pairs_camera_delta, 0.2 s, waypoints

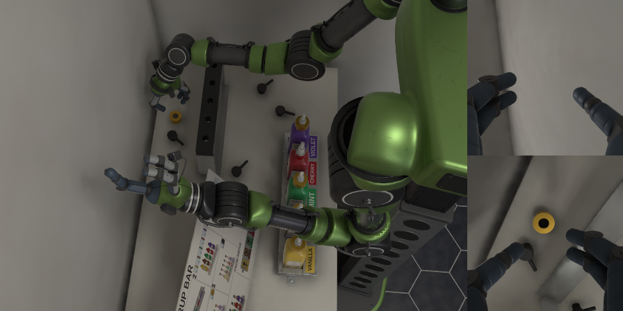R -190 -162 1661, 6 40 91, 86 -49 16, 47, tips 0 -33 145, 12 31 146, -12 31 146. L -177 26 933, -48 -37 -79, -88 18 45, 63, tips 0 41 146, 12 -40 147, -12 -40 146. Base. Camera 1548, -1 -41 -91

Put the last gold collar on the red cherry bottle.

R: position x=-2 y=+15 z=+36 rotation rx=+1.0 ry=+0.9 rz=+1.6 thumb thumb_x=+0 thumb_y=+1 thumb_z=+0 index index_x=+0 index_y=+0 index_z=+0 middle middle_x=+0 middle_y=+1 middle_z=+0 | L: position x=+0 y=+0 z=+0 thumb thumb_x=+0 thumb_y=+0 thumb_z=+0 index index_x=+0 index_y=+0 index_z=+0 middle middle_x=+0 middle_y=+0 middle_z=+0 | base forward=+0 left=+0 turn_left=+0.0
